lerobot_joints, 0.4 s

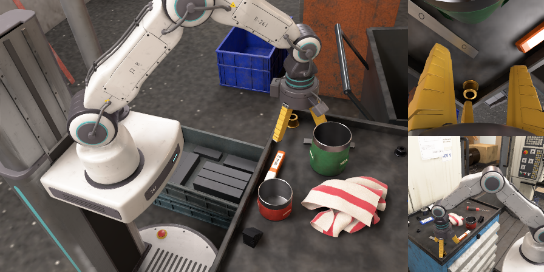R joints -33 41 89 49 -119, 456 259 980, 0 0 -100, -47 -88 0, 101. Torso joints 542. Camera 601 -440 1645, -38 62 -69, 90 41 -12
{"j1.pos": -33.1, "j2.pos": 41.3, "j3.pos": 89.2, "j4.pos": 49.5, "j5.pos": -118.8, "grip.pos": 100, "t1.pos": 542.2}

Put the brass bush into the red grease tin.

{"j1.pos": -33.1, "j2.pos": 41.4, "j3.pos": 89.0, "j4.pos": 49.7, "j5.pos": -118.8, "grip.pos": 60, "t1.pos": 542.2}
